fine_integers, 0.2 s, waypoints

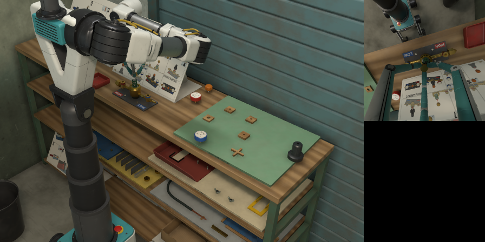R 424 131 985, 0 -1 -100, 75 66 -1, 18, tips 0 -15 199, 13 8 199, -14 8 199. Base. Camera -760 -1120 1971, 62 52 -59, 64 -77 1
42357,13129,98473,-12952,-28609,122,1839,0,-1544,19855,1267,754,19896,-1442,822,19907,0,0,0

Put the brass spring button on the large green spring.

42604,13595,97032,-12954,-28618,-25,392,0,-909,19655,302,215,19574,-544,306,19613,-6,2,2
